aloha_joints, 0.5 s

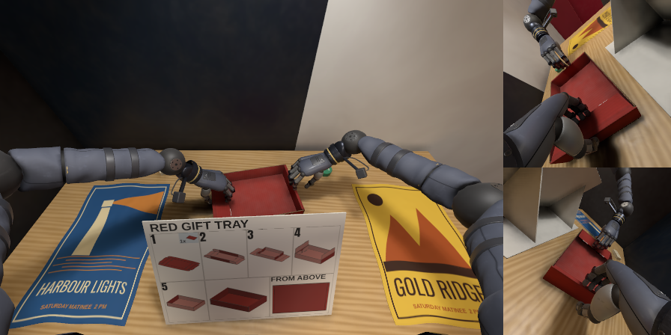R joints 64 41 -81 67 126 -67 -91, 544 -176 866, -2 19 -98, -17 97 19, 32, tips 16 23 124, 21 70 126, 4 70 125, -12 70 121, -27 72 109. L joints 84 42 -114 95 108 -31 -42, 495 113 852, 0 2 -100, -18 98 2, 41, tips 15 -18 124, 21 -75 125, 4 -75 124, -13 -72 121, -27 -74 110. Torso joints 732. Base. Head 0 49. Camera 125 0 1441, 66 0 -75, 0 -100 0
[1.458, 0.733, -1.993, 1.665, 1.882, -0.541, -0.732, 0.43, 0.015, -0.018, 0.124, 0.021, -0.075, 0.125, 0.004, -0.075, 0.124, -0.013, -0.072, 0.121, -0.027, -0.074, 0.110, 1.123, 0.718, -1.417, 1.173, 2.191, -1.178, -1.584, 0.33, 0.016, 0.023, 0.124, 0.021, 0.070, 0.126, 0.004, 0.070, 0.125, -0.012, 0.070, 0.121, -0.027, 0.072, 0.109, 0.732, 0.000, 0.000, 0.000, -0.001, 0.852]

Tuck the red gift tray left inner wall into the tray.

[1.523, 0.633, -2.075, 1.634, 1.785, -0.603, -0.563, 0.00, 0.019, -0.056, 0.112, 0.021, -0.057, 0.121, 0.004, -0.065, 0.123, -0.013, -0.072, 0.121, -0.027, -0.074, 0.110, 1.119, 0.705, -1.425, 1.150, 2.183, -1.179, -1.589, 0.35, 0.015, 0.023, 0.124, 0.021, 0.070, 0.126, 0.004, 0.074, 0.127, -0.012, 0.070, 0.121, -0.027, 0.073, 0.109, 0.731, 0.000, 0.000, 0.000, -0.001, 0.855]
